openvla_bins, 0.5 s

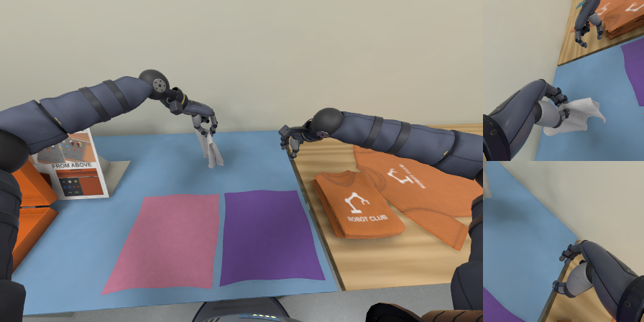R 179 -35 613, -1 68 73, -19 -72 67, 44, tips 15 17 124, 24 77 125, 6 77 125, -10 40 66, -22 39 59. L -125 -101 592, 4 68 73, -84 41 -34, 0, tips 16 -43 122, 23 -57 124, 6 -56 124, -10 -43 56, -22 -42 51. Base. Head -3 46. Camera 530, 0 -70 -72

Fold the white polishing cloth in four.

128 128 128 128 128 128 118 128 128 128 128 128 128 128 128 128 128 128 128 128 128 128 127 127 128 128 127 127 0 128 128 128 128 128 128 128 128 128 128 128 128 128 128 128 128 128 128 128 128
